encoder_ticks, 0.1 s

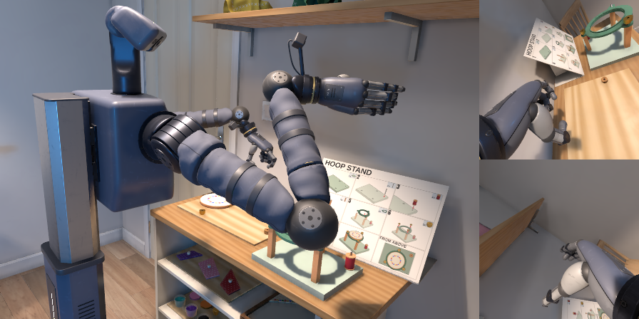R joints 33 65 15 142 14 -108 135, 428 -469 555, 99 -13 0, -13 -99 -7, 95, tips 15 -12 123, 19 106 124, 4 90 124, -13 96 123, -28 100 104. L joints 75 30 -71 79 89 -65 -23, 615 69 199, 0 0 -100, -41 91 0, 31, tips 16 -15 108, 16 -79 109, 6 -43 74, -10 -40 66, -21 -39 60. Torso joints 718. Base. Camera -348 -893 600, 64 72 -26, 76 -65 4
2424,2792,2214,3660,2209,819,3584,95,15,-12,123,19,106,124,4,90,124,-13,96,123,-28,100,104,2907,2393,1245,2944,3062,1314,1787,31,16,-15,108,16,-79,109,6,-43,74,-10,-40,66,-21,-39,60,718,0,0,2048

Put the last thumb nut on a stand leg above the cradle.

2425,2793,2214,3660,2209,819,3584,72,15,-12,123,15,106,124,6,44,79,-10,40,79,-21,41,82,2907,2393,1245,2944,3062,1314,1787,31,16,-15,108,16,-79,108,6,-43,74,-10,-41,65,-21,-39,60,718,0,0,2048
